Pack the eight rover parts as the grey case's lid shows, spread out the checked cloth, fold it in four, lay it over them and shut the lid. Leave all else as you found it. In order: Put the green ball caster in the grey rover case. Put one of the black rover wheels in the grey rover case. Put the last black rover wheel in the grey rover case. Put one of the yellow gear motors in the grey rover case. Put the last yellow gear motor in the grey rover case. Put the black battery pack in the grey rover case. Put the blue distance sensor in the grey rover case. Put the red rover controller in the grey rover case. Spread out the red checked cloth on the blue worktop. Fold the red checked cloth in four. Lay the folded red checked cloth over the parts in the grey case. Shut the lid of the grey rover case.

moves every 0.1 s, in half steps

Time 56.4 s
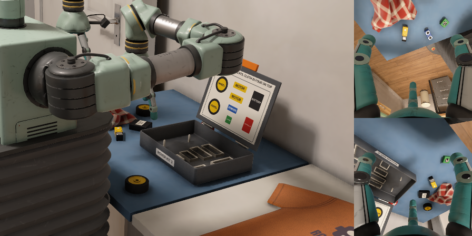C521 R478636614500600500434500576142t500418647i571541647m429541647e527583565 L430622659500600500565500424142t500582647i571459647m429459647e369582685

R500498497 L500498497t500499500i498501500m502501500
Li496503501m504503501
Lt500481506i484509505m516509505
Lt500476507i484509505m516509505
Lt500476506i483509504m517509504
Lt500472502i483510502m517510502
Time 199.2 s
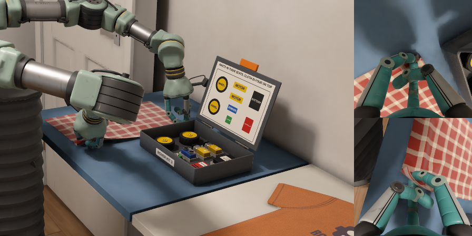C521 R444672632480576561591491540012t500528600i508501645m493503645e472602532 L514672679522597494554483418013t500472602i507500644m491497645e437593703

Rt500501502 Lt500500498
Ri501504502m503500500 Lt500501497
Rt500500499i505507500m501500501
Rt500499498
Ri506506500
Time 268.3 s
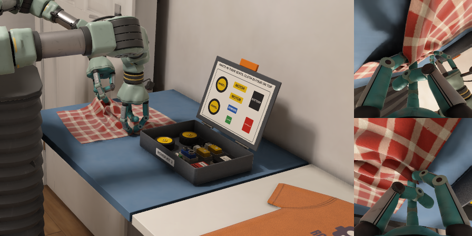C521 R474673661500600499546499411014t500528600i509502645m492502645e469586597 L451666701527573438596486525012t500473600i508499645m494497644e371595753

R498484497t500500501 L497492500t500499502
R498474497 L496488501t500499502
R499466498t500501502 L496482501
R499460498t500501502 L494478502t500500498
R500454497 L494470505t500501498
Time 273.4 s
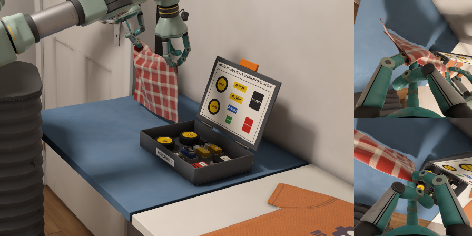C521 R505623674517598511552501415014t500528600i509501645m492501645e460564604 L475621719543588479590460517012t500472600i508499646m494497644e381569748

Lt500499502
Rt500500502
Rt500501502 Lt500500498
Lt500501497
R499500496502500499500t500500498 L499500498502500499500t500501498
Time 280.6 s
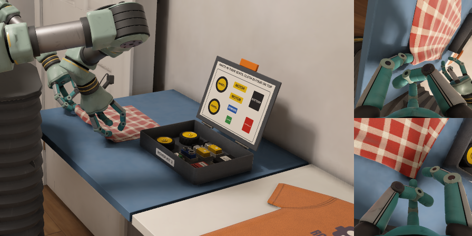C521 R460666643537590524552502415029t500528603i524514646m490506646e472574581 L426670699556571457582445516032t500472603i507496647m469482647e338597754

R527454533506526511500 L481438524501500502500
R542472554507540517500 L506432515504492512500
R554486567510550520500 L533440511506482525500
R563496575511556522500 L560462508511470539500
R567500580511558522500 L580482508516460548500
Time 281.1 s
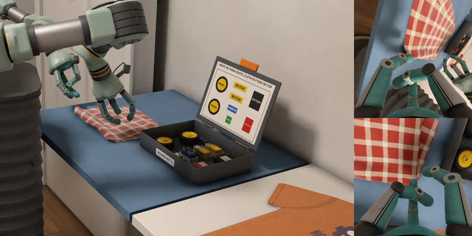C521 R467660652534592520530509405029t500528603i524514646m490506646e472574582 L427661703552577462585452520032t500472602i507496647m469482647e336595753

R568502582513560521500e497534532 L592496507519456553500e687470514
R568502582513560521500e489540556 L598500508520452555500e702460498
R567502580513558521500e486544558 L598502508520452555500
R565502579511558522500 L596504506520452555500
R563502575511556522500 L595504507520454555500
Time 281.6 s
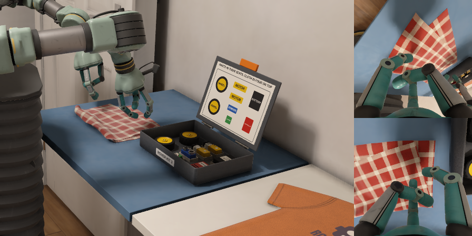C521 R480661667527595515491518402029t500528603i524514646m490506646e470582592 L445662706529594485588480542032t500472602i507496647m469482647e372589753

R559502573511554519500 L591504505519456553500
R552502564510548517500 L580502503517462547500
R542502551509538513500 L563500501513470538500
R527500533506526508500 L542498499509480526500
hold
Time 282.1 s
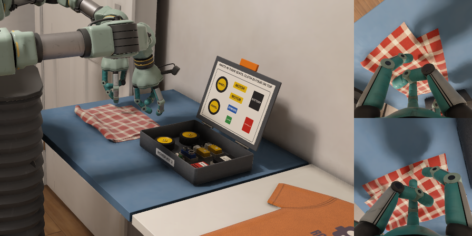C521 R490662679520597513461521410029t500528603i524514646m490506646e466589603 L458663707502600498579499561032t500472603i507496647m469482647e399583743

hold
hold
hold
hold
R495508496499488498500 L500510497
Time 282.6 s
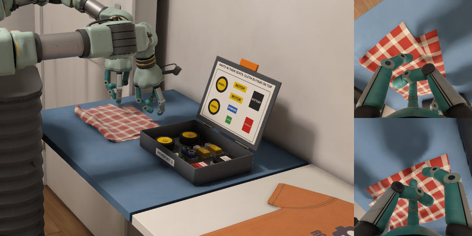C521 R490662680520597513458521412029t500528603i524514646m490506646e465589604 L459663707500600500578501563032t500472603i507496647m469482647e401583741

R491520494498478497500 L502520496502500499500
R484532492494466495500 L502532496
R483538490494462495500 L502538496
R484536492494466495500 L502538496
R488532494495474496500 L500532497
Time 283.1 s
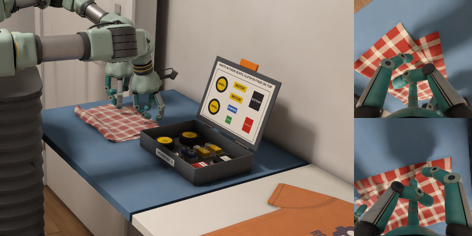C521 R489668679520597514475519405029t500528603i524514646m490506646e466592604 L460669707500600500578500563032t500471602i507496647m469482647e403586741

R492526496 L500526497
R495520496499492498500 L500518497
L499512498
R498506497
R501500494500502500500 L503500498500502500500
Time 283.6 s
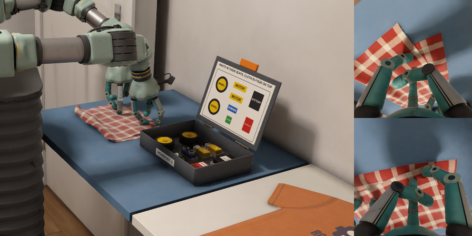C521 R488672679520597514482517403029t500528603i524514646m490506646e466594604 L460673707500600500578500563032t500472602i507496647m469482647e404589740

R504498492500504500500 L508500497500504500500
R507498490500506500500 L515500497500508500500
R509498488500508500500 L519500496502510499500
R509498486500510500500 L521500495502510499500
R509498486500510500500 L518500494502510499500
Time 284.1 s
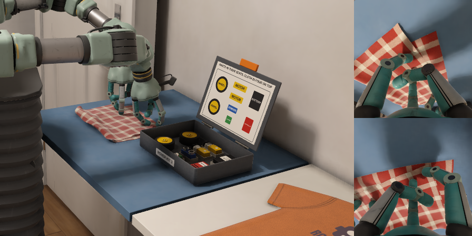C521 R489672678521597513479517404029t500528603i524514646m490506646e466594603 L463673707500600500581500559032t500472603i507495647m469482647e405589739

L514500495
hold
hold
hold
hold
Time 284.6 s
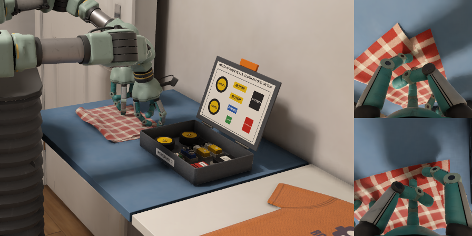C521 R490672677521597512476517405029t500528603i524514646m490506646e466594603 L464673706500600500582500557032t500472602i507495647m470482647e407589738

R501498494500502500500 L503500498500502500500
R502498493500504500500 L506500495500504500500
R504498489500506500500 L512500493500506500500
R507498485500510500500 L517500493500508500500
R507498480500512500500 L522500489500512500500
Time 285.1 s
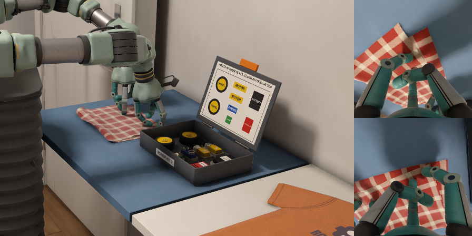C521 R491672676521597512473517405029t500528603i524514646m490506646e466594602 L466673706500600500584500555032t500471602i507495647m470482647e408589737

R509498478500512500500 L524500489500514500500
R509498476500512500500 L526500488500514500500
R509498478502512499500 L523500488502514499500
R507498480502512499500 L522500489500512497500
R506498481500510500500 L517500490500510497500
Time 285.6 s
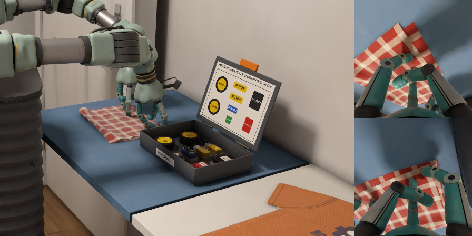C521 R492672672522597510466518408029t500528603i524514646m490505646e468594599 L470673704500600500588500548032t500472603i507495647m470482647e412589734

R505498486500508500500
R501498492 L508500494500504500500
hold
hold
hold
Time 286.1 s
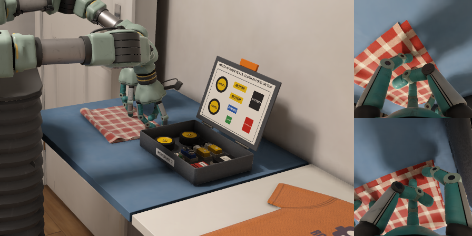C521 R493672671523597509462517409029t500528603i524514646m490505646e468594599 L472673704500600500589500545032t500472603i507495647m470482647e413589733

hold
hold
R496498495 L496500495
R494494495 L495498494
R494476495 L495488494
R492456496500498500500 L497478492
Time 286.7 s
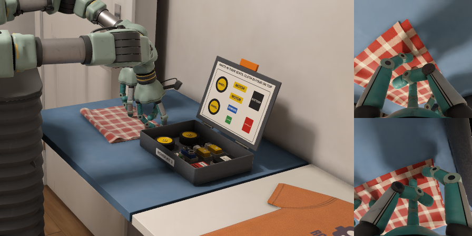C521 R492671670523597509463517409029t500528603i524514646m490506646e468593598 L472672703500600500589500545032t500472603i507496647m469482647e413589734

R479440495499490498500 L500470493
R459434495496478495500 L507466492
R428448496494460492500 L518472487500498500500
R402464498492446489500 L530480480
R384480498489436486500 L541486475500496500500
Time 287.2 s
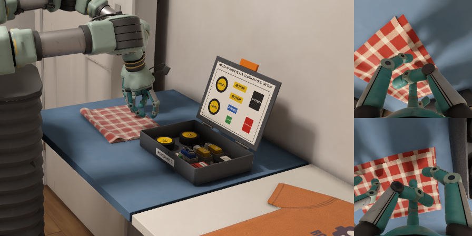C521 R482662670525596511482516403029t500528603i524514646m490506646e469584596 L474668701500600500589500546032t500471602i507496647m469482647e414586732

R377488499489430486500 L549490472
R373492497489428486500 L550492470500496500500
R373492497488428487500 L550494470500496500500
R373492497488430487500 L546496471
R379492497488432487500 L543496474502496499500
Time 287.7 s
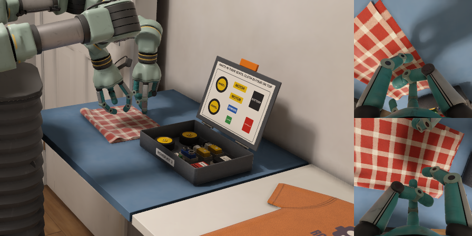C521 R459661671528595516528508404029t500528603i524514646m490506646e466577600 L484667696500600500588500548032t500472602i507496647m469482647e422587725

R393492497491440487500 L538496477
R413494497492452489500 L535496479
R443494497495468494500 L524496485
R469496495 L514496489500498500500
hold
